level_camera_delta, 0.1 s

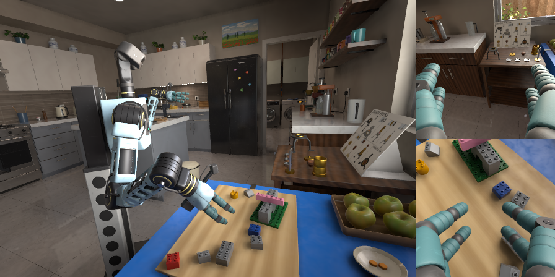R 20 339 510, 60 74 30, 45 -1 -89, 42, tips 19 -30 131, 19 29 131, -19 30 131, -19 -29 131. L -169 15 1422, 97 19 -14, -16 14 -98, 112, tips 19 66 131, 19 -66 131, -19 -66 131, -19 66 131. Base. Camera 439, -1 23 97, 100 6 0

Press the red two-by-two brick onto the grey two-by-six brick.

R442508459501517500500t500500501i500500500m500500500r500500500 L500500500
